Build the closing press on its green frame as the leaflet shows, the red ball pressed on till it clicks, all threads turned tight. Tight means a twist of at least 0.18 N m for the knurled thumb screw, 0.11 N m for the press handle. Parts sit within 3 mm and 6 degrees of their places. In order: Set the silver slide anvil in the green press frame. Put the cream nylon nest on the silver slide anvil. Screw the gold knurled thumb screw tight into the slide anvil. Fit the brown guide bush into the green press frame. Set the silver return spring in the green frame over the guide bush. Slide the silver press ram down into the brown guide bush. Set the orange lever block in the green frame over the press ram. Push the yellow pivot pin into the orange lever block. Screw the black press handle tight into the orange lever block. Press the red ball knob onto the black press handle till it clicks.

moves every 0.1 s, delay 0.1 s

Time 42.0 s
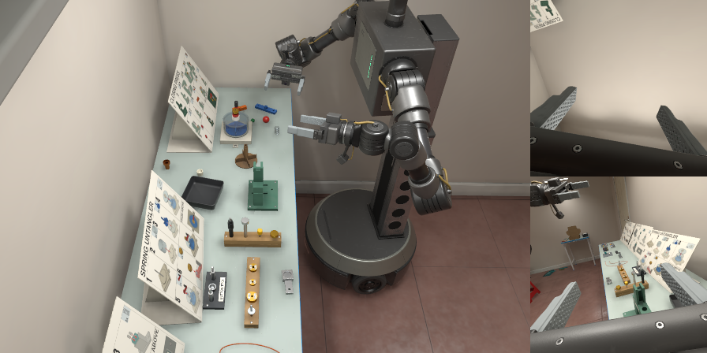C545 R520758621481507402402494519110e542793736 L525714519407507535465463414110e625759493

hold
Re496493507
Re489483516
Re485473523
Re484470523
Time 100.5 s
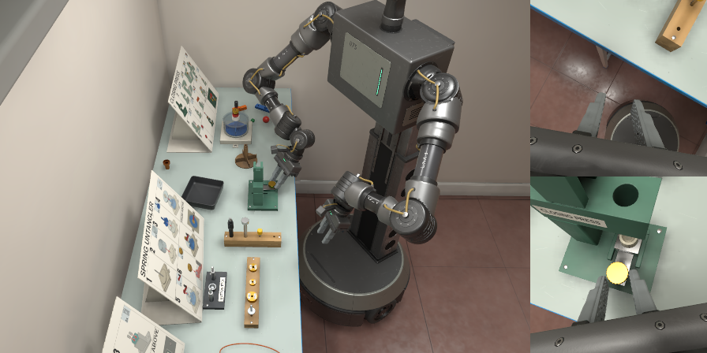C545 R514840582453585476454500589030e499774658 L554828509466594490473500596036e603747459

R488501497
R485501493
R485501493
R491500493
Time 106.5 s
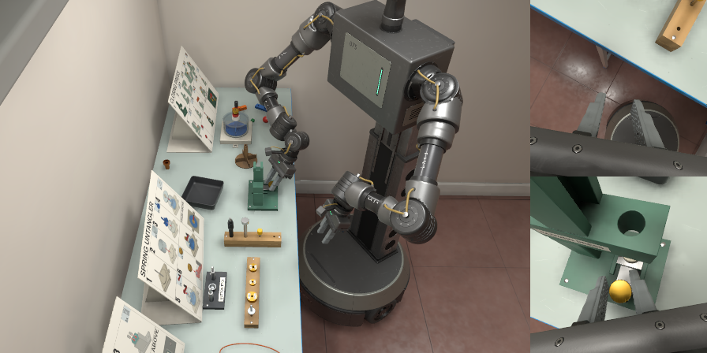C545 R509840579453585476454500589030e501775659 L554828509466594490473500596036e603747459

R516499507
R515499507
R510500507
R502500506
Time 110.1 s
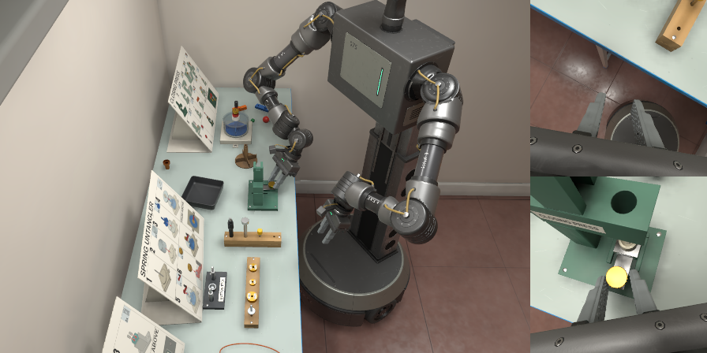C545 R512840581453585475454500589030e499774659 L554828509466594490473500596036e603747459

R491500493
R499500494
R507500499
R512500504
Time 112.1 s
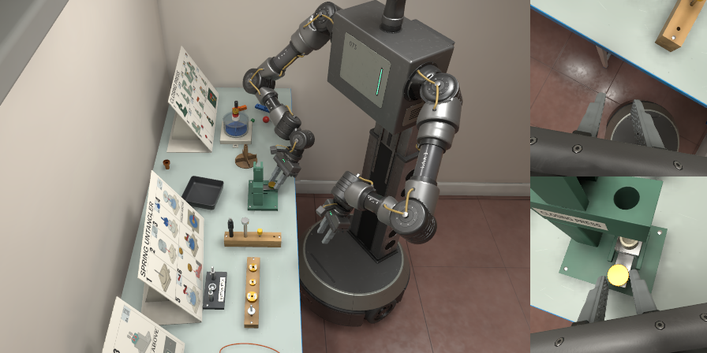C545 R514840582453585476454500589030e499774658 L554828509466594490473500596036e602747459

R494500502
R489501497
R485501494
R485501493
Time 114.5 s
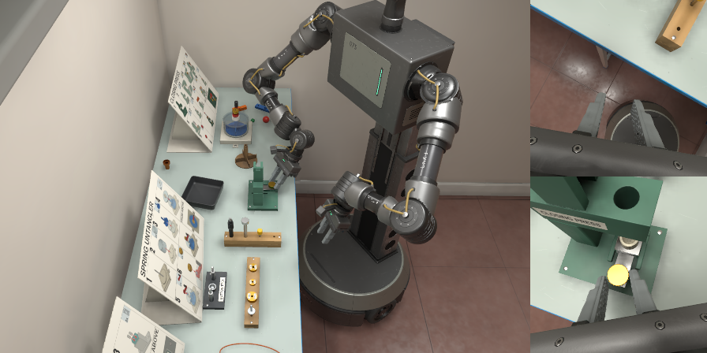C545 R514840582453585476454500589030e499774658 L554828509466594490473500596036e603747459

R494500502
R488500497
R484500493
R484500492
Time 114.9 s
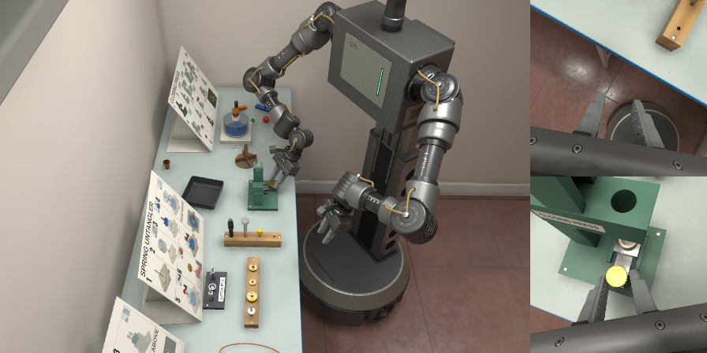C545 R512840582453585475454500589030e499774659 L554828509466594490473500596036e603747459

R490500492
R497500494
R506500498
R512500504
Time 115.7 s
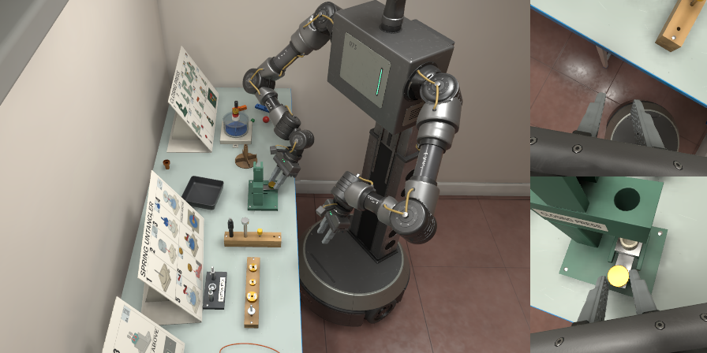C545 R513840582453585476454500589030e499774658 L554828509466594490473500596036e603747459

R493500498
R495500499
hold
hold
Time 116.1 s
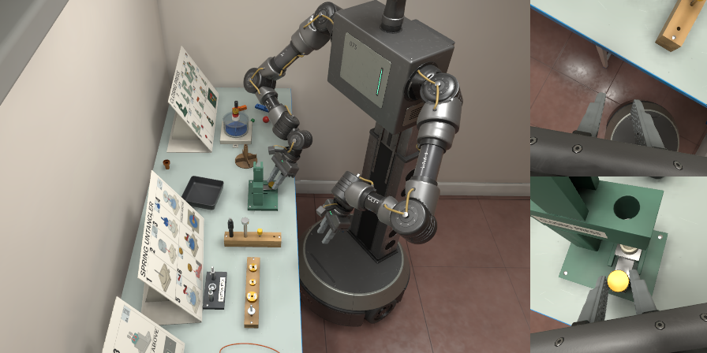C545 R511840581453585476454500589030e500774659 L554828509466594490473500596036e603747459

hold
R501500500500500500470
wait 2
R500500500
R500500500500502500500
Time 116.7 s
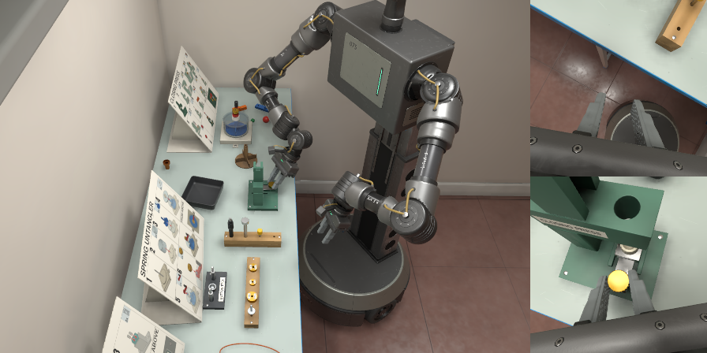C545 R511840581453585476454500589027e500774659 L554828509466594490473500596036e603747459

R500500500500506500500
R500500500500511500500
R500500500500514500500
R500500500500516500500
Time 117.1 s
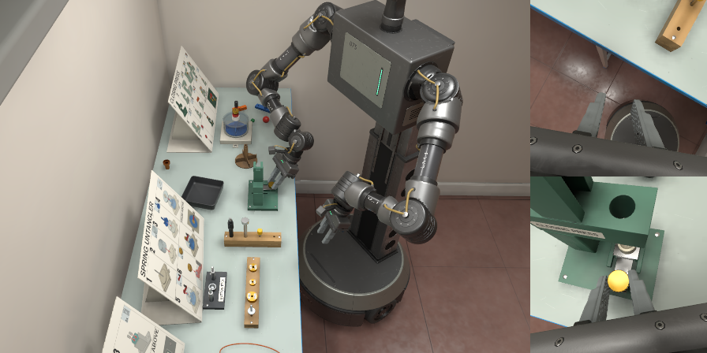C545 R511840581451585480463500593027e502777659 L554828509466594490473500596036e603747459

R500500500500517500500
R500500500500517500500e513510491
R500500500500517500500
R500500500500517500500
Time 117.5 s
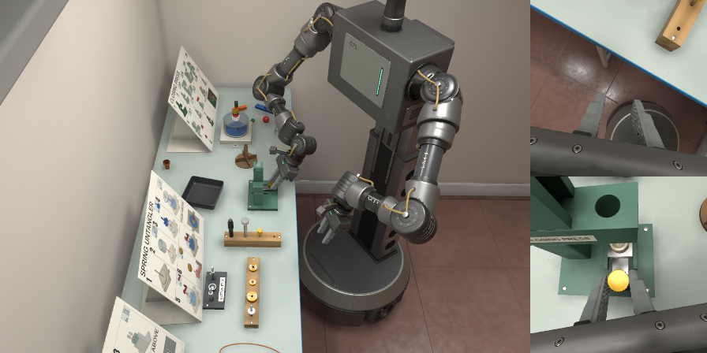C545 R511840581448585491483500599027e508781657 L554828509466594490473500596036e603747459

R500500501500517500500
R501500501500517500500
R500500500500517500500
R500500500500515500500
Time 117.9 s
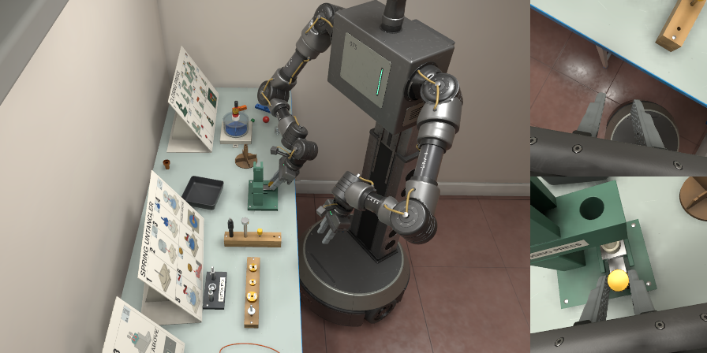C545 R512840581447585503506500600027e513785653 L554828509466594490473500596036e603747459

R500500501500513500500
R500500500499510500500
hold
hold
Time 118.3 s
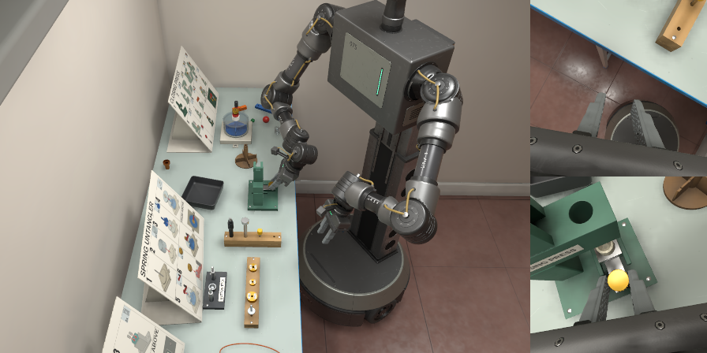C545 R512840581449585511521500598027e516787649 L554828509466594490473500596036e603747459

R499500500500501500513
hold
hold
hold
R501499500
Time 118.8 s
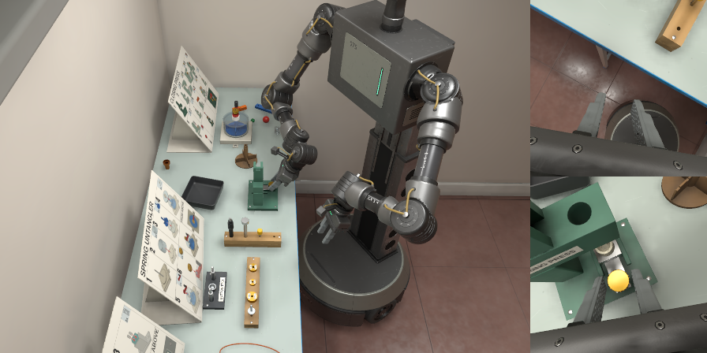C545 R511840581449585511522500598040e517787649 L554828509466594490473500596036e603747459

R505492500
R510486500498499499500
R515486504491498495500
R518491509483496491500
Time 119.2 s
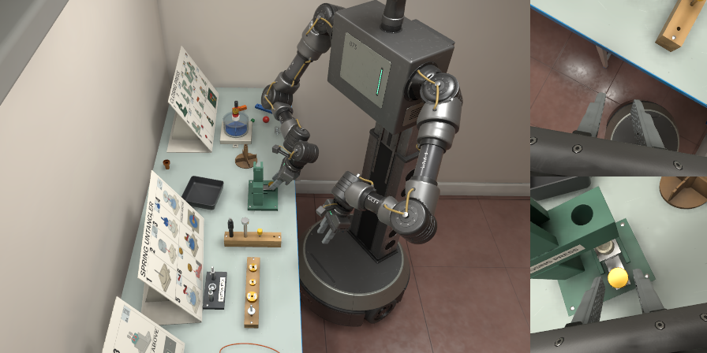C545 R513837581449585511522501598040e517787649 L554828509466594490473500596036e603747459

R519497514477495487500
R519499516474494486500
R518500516473493486500
R516498513476494488500e529491568
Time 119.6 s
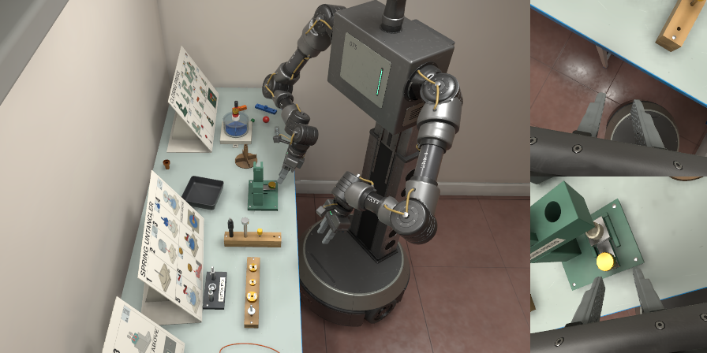C545 R520835586463591483518525595040e518785669 L554828509466594491473500596036e603747459

R510499509485496492500e528495546
Re514498519
R499500500
R500501499500500500500
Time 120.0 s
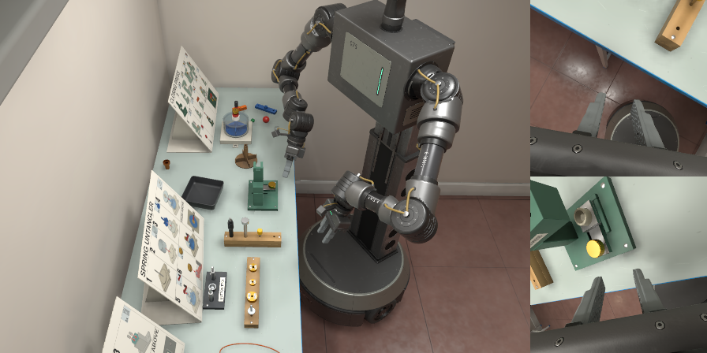C545 R525834590475588460516544588040e526782688 L554828509466594490473500596036e603747459

R500500500
hold
hold
Re492498498
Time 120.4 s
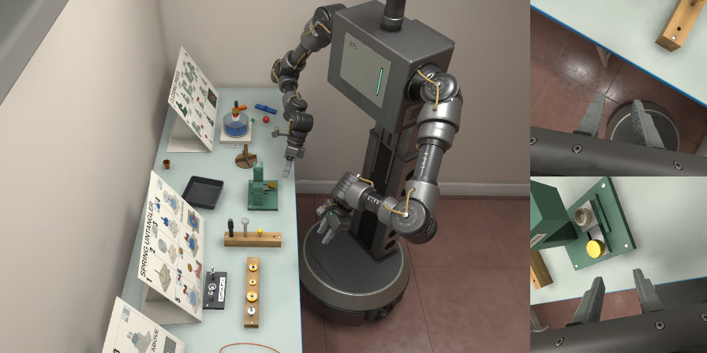C545 R525835590475588460516544588040e526782688 L554828509466594490473500596036e603747459

R500500499e476491494
Re464486490
Re461483487
Re463482485
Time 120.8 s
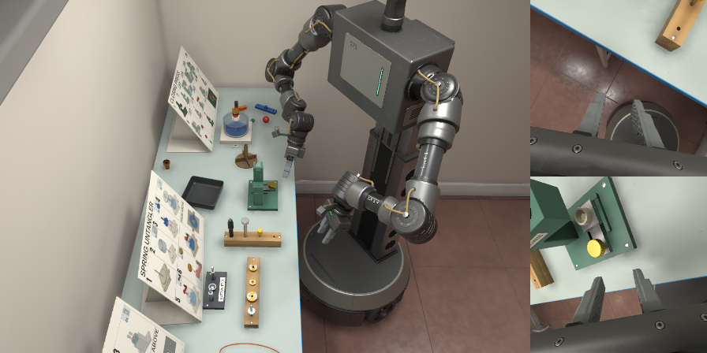C545 R525834589475588460516544588040e518779686 L554828509466594490473500596036e603747459

Re464481483
Re466481481
Re468481479
Re469480476
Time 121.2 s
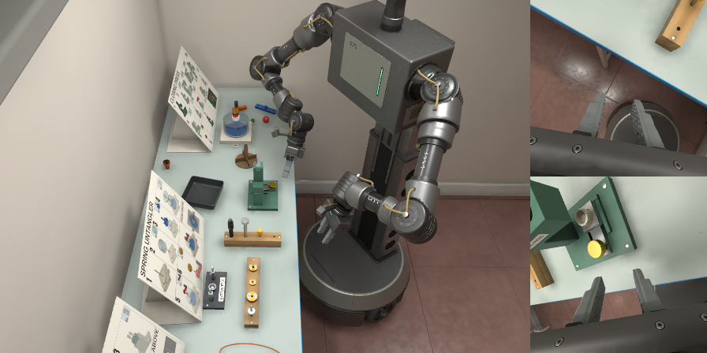C545 R525834589475588460516545588040e503772679 L554828509466594490473500596036e603747459

Re471480474
Re472479472
Re474479469
Re476478467
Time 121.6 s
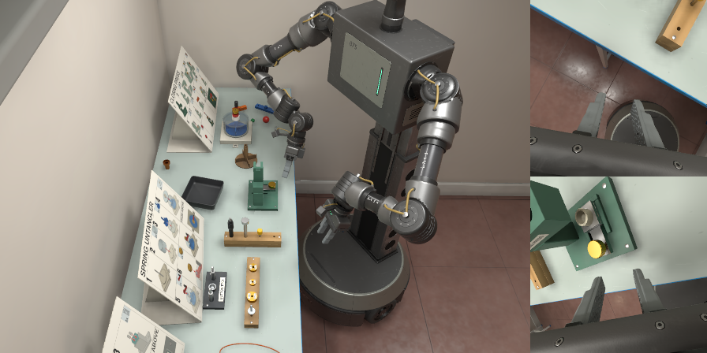C545 R525834589475588460516545588040e491764669 L554828509466594490473500596036e603747459

Re478477464
R500501502e484481470
Re492489483
hold
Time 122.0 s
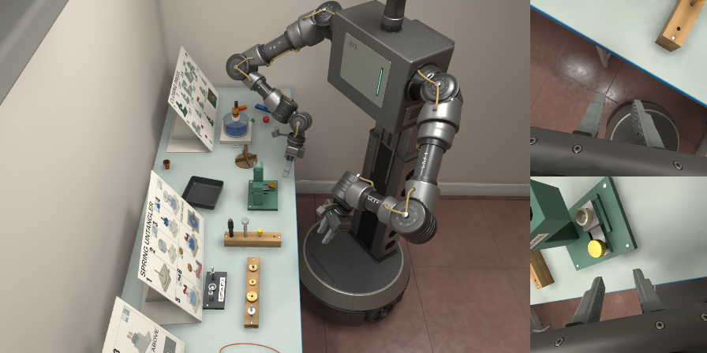C545 R525834589475588460516545588040e482755655 L554828509466594490473500596036e603747459

hold
hold
hold
R493495506e499497516
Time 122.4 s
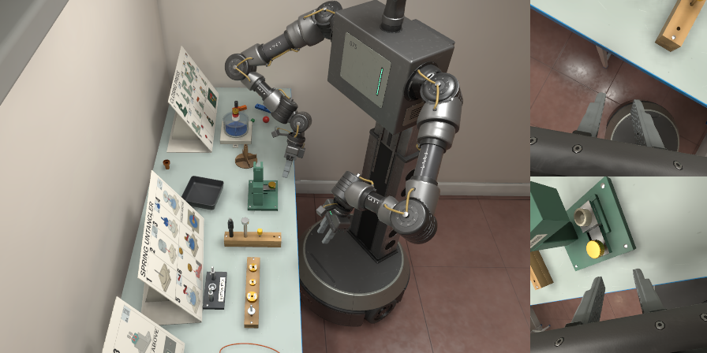C545 R525834590475588460516544588040e482754654 L554828509466594490473500596036e603747459

R484489514501499501500e497491531
R471483525502498501500
R460480530502497502503
R450478532503497502500
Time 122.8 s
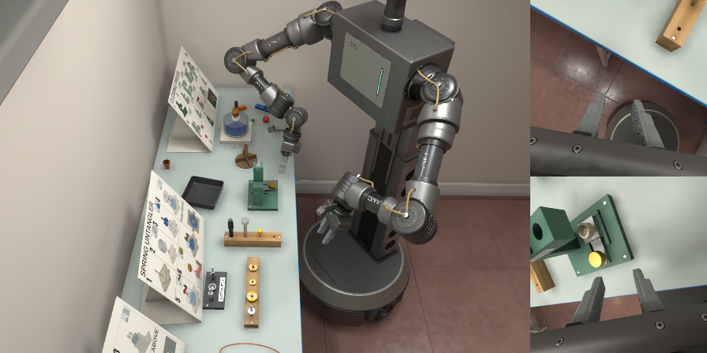C545 R519831595475589461514543589040e480750663 L554828509466594491473500596036e603747459

R446480531504496502504
R442481525505495503500
R439484520505495503500e498461529
R437487513506494504500e498469518
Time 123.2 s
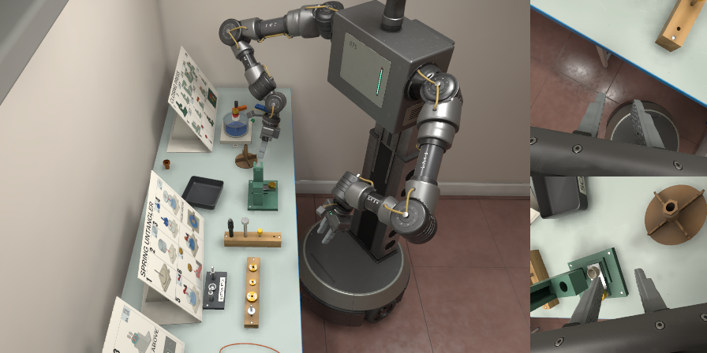C545 R498823607474590464508539592044e476731679 L554828509466594490473500596036e603747459

R436491507507493504505
R434496499508492504500
R433501494509491505503
R434506492509491505500e490492473
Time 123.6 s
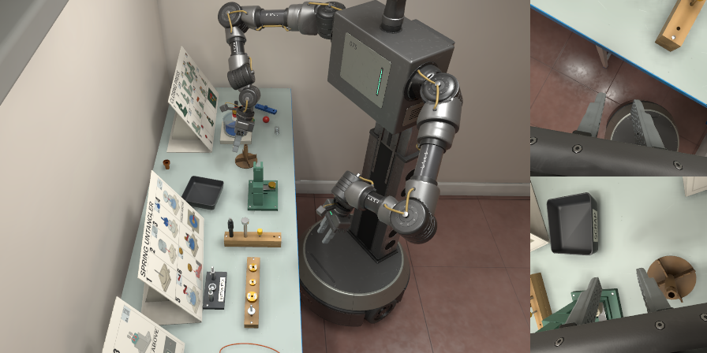C545 R472819610473591469497531595049e475720683 L554828509466594490473500596036e603747459

R434509492509491505500e490495470
R436512495509491504500e491499467
R435514497509491504504e493504467
R435515503508492504500e494507466
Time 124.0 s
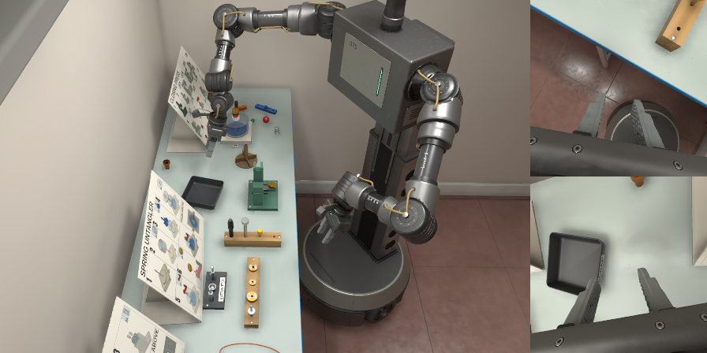C545 R446822607471593477483519597052e471718672 L554828509466594490473500596036e603747459

R436516508508492503500
R439516513508492503500
R445515515507492503503e502523472
R458514515506494503500e504524477
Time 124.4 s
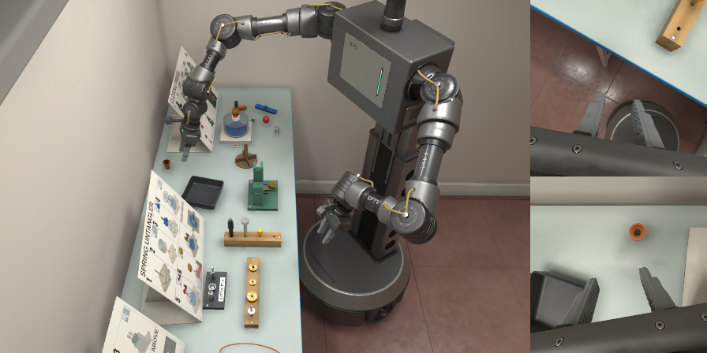C545 R421828610470594484472507596056e470722658 L554828509466594490473500596036e603747459

R471512513504496502500e504517480
R485507507503497502500e502509486
hold
hold
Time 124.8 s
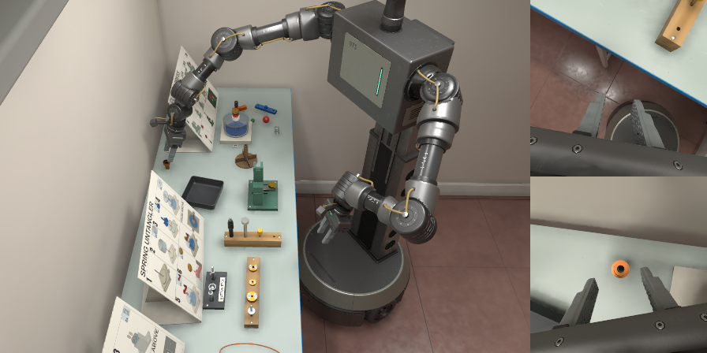C545 R407833615469594488465501594059e471728650 L554828509466594490473500596036e603747459

R500500500
hold
hold
R497508499500500500486
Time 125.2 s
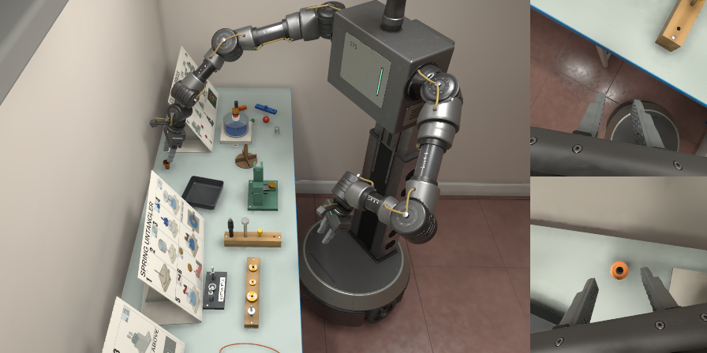C545 R407833615468594488465500594059e471729650 L554828509466594490473500596036e603747459

R495516498500501500484
R494521497
R493519497
R495512498
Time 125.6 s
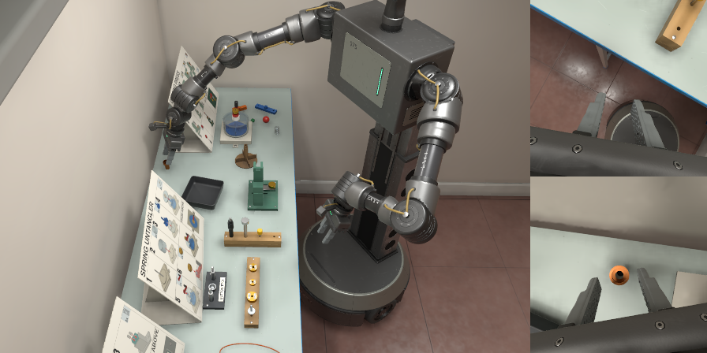C545 R406838614468594488466500594043e473735645 L554828509466594490473500596036e603747459

hold
hold
R501500501499500500460
R500500500499500500460
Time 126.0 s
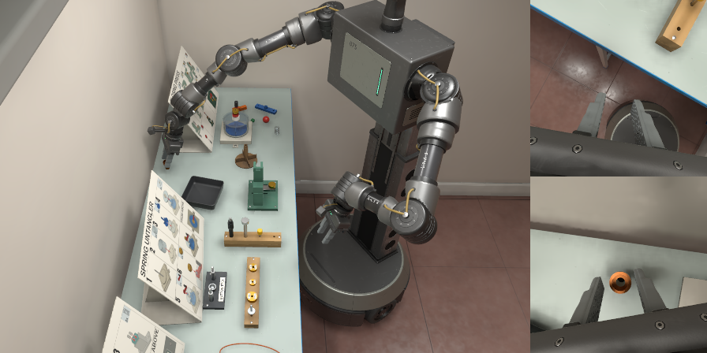C545 R404841613468594488465500594043e475739640 L554828509466594490473500596036e603747459

R500500500500500500460
R500500500500500500469
hold
hold
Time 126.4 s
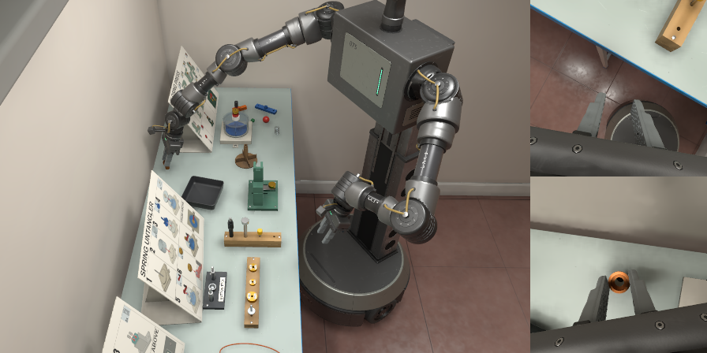C545 R404841614468594488465500594028e475739641 L554828509466594490473500596036e603747459

hold
hold
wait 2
R500490500
R502481499501499500500
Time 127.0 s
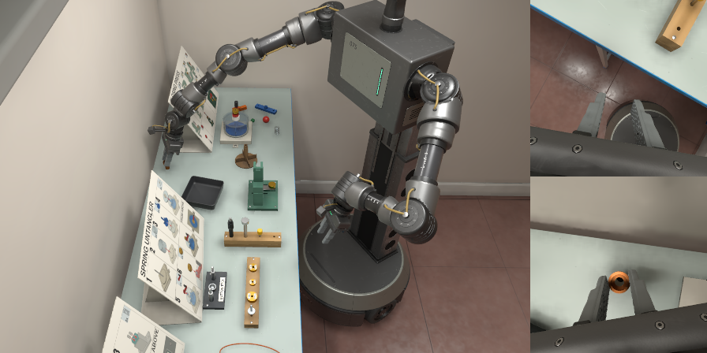C545 R404841614468594488465501594027e475739641 L554828509466594490473500596036e603747459

R510477495500497500500
R523480491500495499500
R539480484500493498500
R553478479500490497500
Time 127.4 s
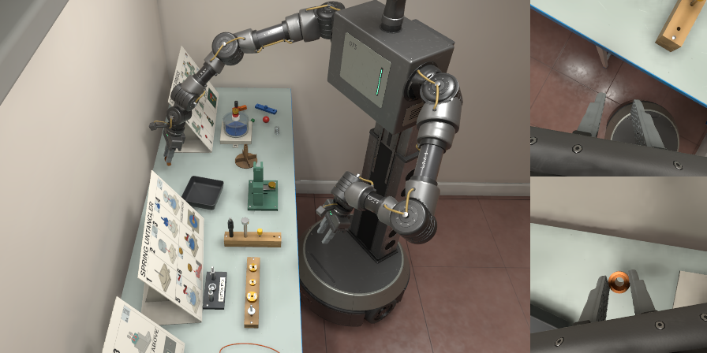C545 R408834612468594487462500593027e471730649 L554828509466594490473500596036e603747459

R562477477500487496500
R564476478499486496500e497474520
R565477480499485496500e498478515
R565477481499484496500e499482512
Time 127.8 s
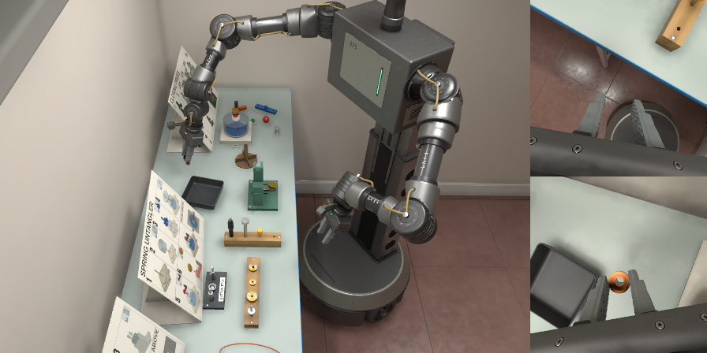C545 R431825603474595482448502585027e469719659 L554828509466594490473500596036e603747459

R566478482499482496500e499484509
R567477482498481496500e499485506
R568479484497481497500e499487503
R568478483497481497500e499490498
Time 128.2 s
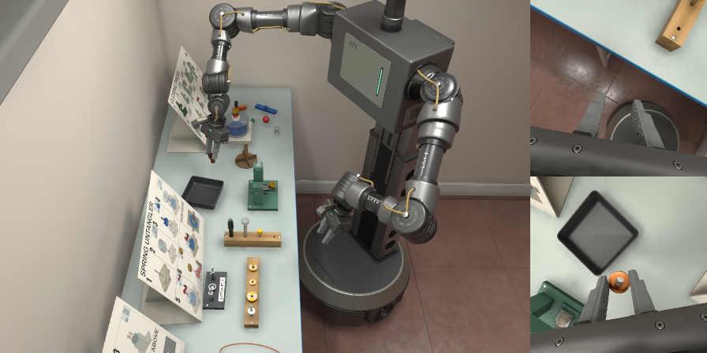C545 R457815596483596475430506571027e469712663 L554828509466594490473500596036e603748459

R568481482497481497500e498495493
R567484481496481498500e498497486
R561490480496482498500e498504482
R551496480496484499500e498508480
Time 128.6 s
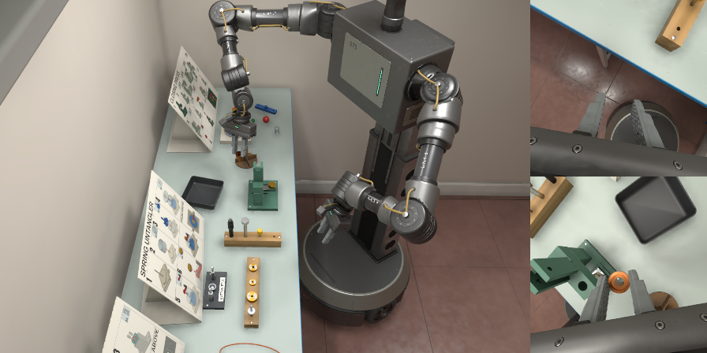C545 R484808589493594468414511550027e468709661 L554828509466594490473500596036e603747459

R532507482497490499500e500514481
R514515486498495499500e501514485
R503513493e501510493
R500506498e501505498
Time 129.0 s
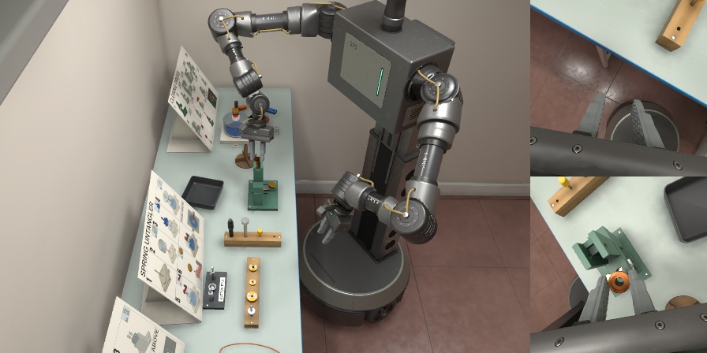C545 R498809582500593463408514536027e468713653 L554828509466594491473500596036e603747459

hold
hold
hold
R500501500
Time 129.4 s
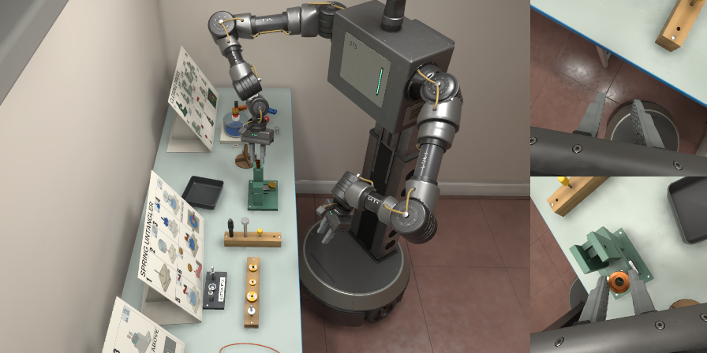C545 R498811581500593463407514535027e468715653 L554828509466594490473500596036e603747459

R499503499
R499504498
R500503499
R500502500
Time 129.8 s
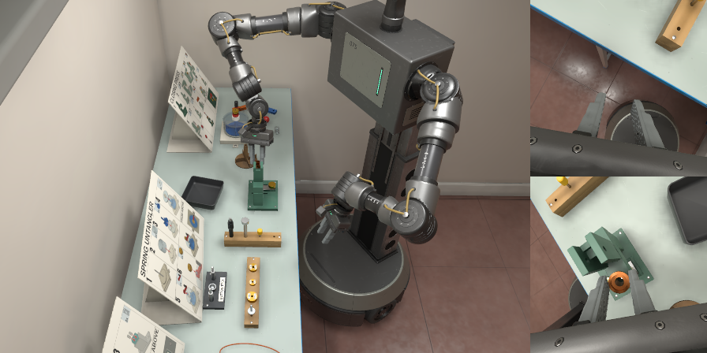C545 R498812581500593463408514535027e468715652 L554828509466594490473500596036e603747459

R498501501
R497501501
R498501501
R499502500501500502500
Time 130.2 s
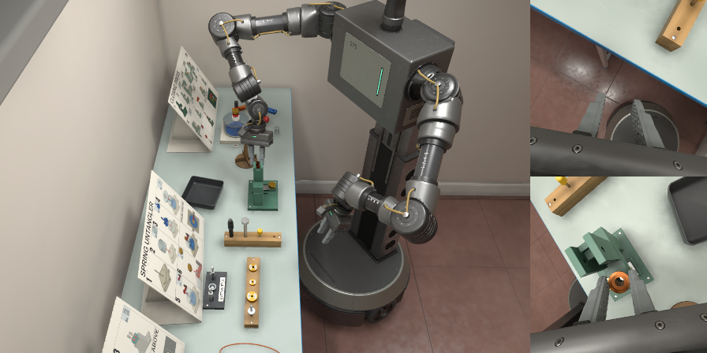C545 R498812581501593463407515535027e468716653 L554828509466594490473500596036e603747459

R500503500502500505500
R501504499503500507500
R501503499502500507500
R501502499502500506500
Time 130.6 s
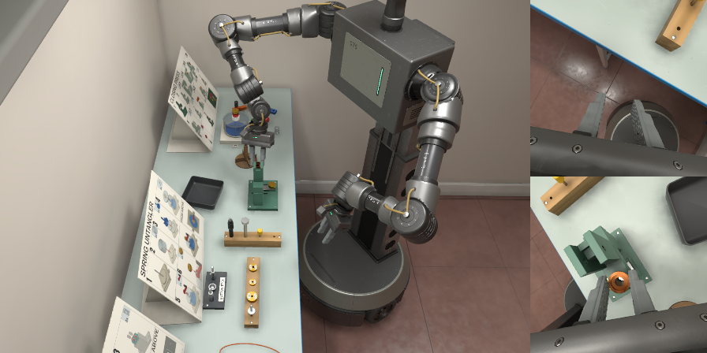C545 R498813581496594465407509535027e468716649 L554828509466594490473500596036e603747459

R501502500502500506500
R501503500502500505500
R501504499
R500505500
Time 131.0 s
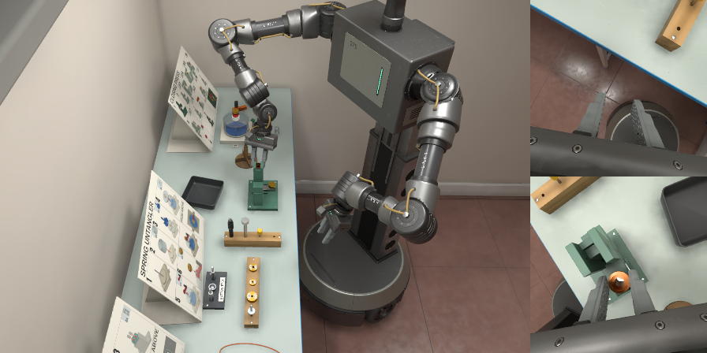C545 R499814580488594468407501536027e469717643 L554828509466594490473500596036e603747459

R500505500
R500505501
R500505500
R500505500
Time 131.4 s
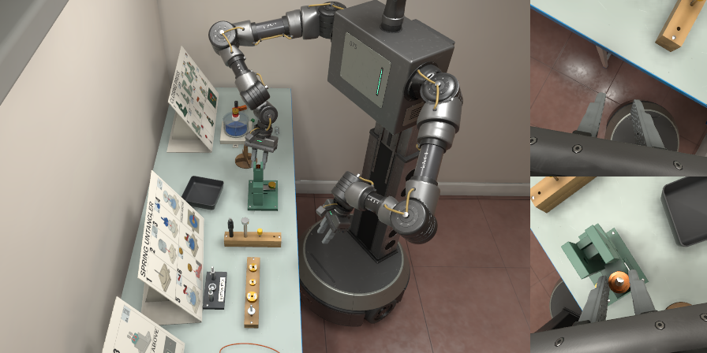C545 R499816580488594468407500536027e469719642 L554828509466594490473500596036e603747459

R500505500
R500504500
hold
R500501500
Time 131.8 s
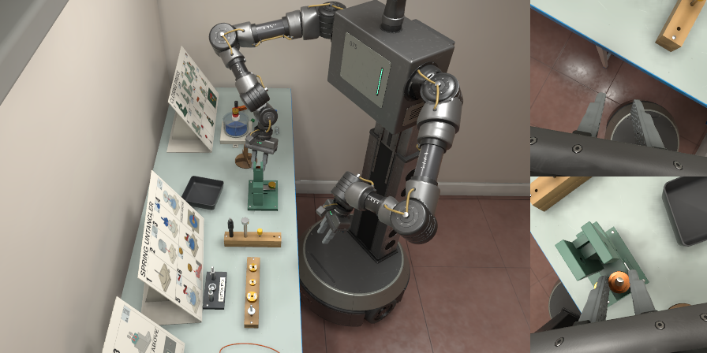C545 R499818580488594468407500536027e469720643 L554828509466594491473500596036e603747459

hold
hold
R500500500500500500513
hold
hold
